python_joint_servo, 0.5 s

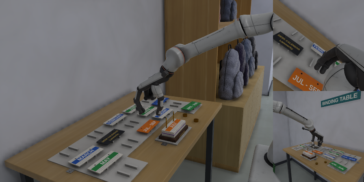R joints 1 4 111 -6 34 -11, 640 22 93, -2 1 -100, 100 1 -2, 64, tips 22 24 176, 34 109 178, 9 109 178, -14 58 92, -30 55 84. Torso joints 376. Base. Camera 137 1026 542, 47 -83 -30, -88 -48 -5
arm.servo_j([0.010, 0.062, 1.940, -0.108, 0.594, -0.196])
arm.gripper.move(0.064)
arm.move_thumb(0.022, 0.024, 0.176)
arm.move_index(0.034, 0.109, 0.178)
arm.move_middle(0.009, 0.109, 0.178)
arm.move_ring(-0.014, 0.058, 0.092)
arm.move_little(-0.030, 0.055, 0.084)
torso.move(0.376)
base.move(0.000, 0.000, 0.000)

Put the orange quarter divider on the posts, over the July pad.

arm.servo_j([0.013, 0.123, 1.986, -0.040, 0.443, -0.197])
arm.move_ring(-0.014, 0.057, 0.093)
